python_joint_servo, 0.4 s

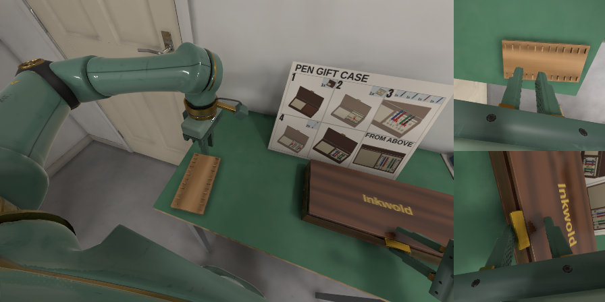R joints 48 98 -77 136 42 -17 -29, 384 -315 69, 58 42 -70, 76 4 65, 41. L joints 90 49 -78 125 128 -120 25, 410 193 150, 1 1 -100, -100 0 -1, 19. Torso joints 278. Base. Head 23 52. Camera 160 29 506, 57 24 -79, 39 -92 0
right.servo_j([0.836, 1.718, -1.349, 2.366, 0.737, -0.293, -0.503])
right.gripper.move(0.041)
left.servo_j([1.575, 0.861, -1.369, 2.178, 2.230, -2.098, 0.444])
left.gripper.move(0.019)
torso.move(0.278)
base.move(0.000, 0.000, 0.000)
head.move(0.400, 0.908)

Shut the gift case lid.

right.servo_j([0.897, 1.700, -1.449, 2.358, 0.543, -0.287, -0.362])
right.gripper.move(0.040)
